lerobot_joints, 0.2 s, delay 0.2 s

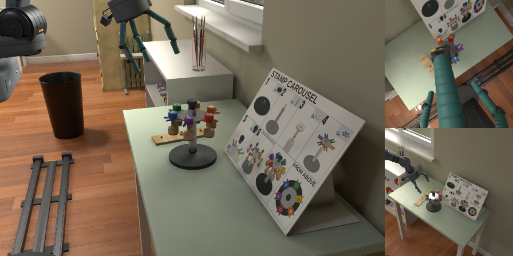R joints -17 37 4 123 -12 35 -35, 563 -86 297, 35 -15 -92, 11 -97 20, 128. Torso joints 821. Camera 406 -1123 570, 23 88 -42, 97 -25 -1
{"j1.pos": -17.1, "j2.pos": 36.6, "j3.pos": 4.3, "j4.pos": 122.9, "j5.pos": -11.6, "j6.pos": 35.1, "j7.pos": -34.6, "grip.pos": 100, "t1.pos": 821.3}

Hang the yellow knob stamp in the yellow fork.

{"done": true}
